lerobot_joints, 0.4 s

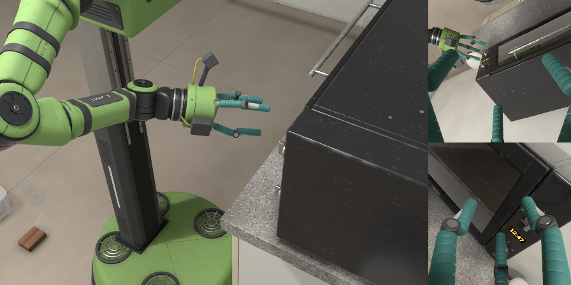R joints 65 70 -118 141 -53 -47 -129, 410 -115 1141, 80 56 -21, 45 -33 83, 62. L joints 147 15 -102 87 -36 98 -111, 350 15 1459, 0 0 -100, 0 100 0, 102. Torso joints 921. Camera 761 -796 1820, -40 59 -70, 84 54 -3
{"right_j1.pos": 65.3, "right_j2.pos": 70.4, "right_j3.pos": -118.3, "right_j4.pos": 141.1, "right_j5.pos": -52.6, "right_j6.pos": -46.9, "right_j7.pos": -128.9, "right_grip.pos": 61, "left_j1.pos": 146.9, "left_j2.pos": 15.0, "left_j3.pos": -102.5, "left_j4.pos": 86.7, "left_j5.pos": -35.9, "left_j6.pos": 98.0, "left_j7.pos": -110.5, "left_grip.pos": 100, "t1.pos": 920.9}

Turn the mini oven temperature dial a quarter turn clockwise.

{"right_j1.pos": 51.1, "right_j2.pos": 55.9, "right_j3.pos": -114.8, "right_j4.pos": 137.2, "right_j5.pos": -55.4, "right_j6.pos": -79.4, "right_j7.pos": -129.8, "right_grip.pos": 56, "left_j1.pos": 146.9, "left_j2.pos": 15.0, "left_j3.pos": -102.4, "left_j4.pos": 86.7, "left_j5.pos": -35.8, "left_j6.pos": 98.0, "left_j7.pos": -110.5, "left_grip.pos": 100, "t1.pos": 920.9}
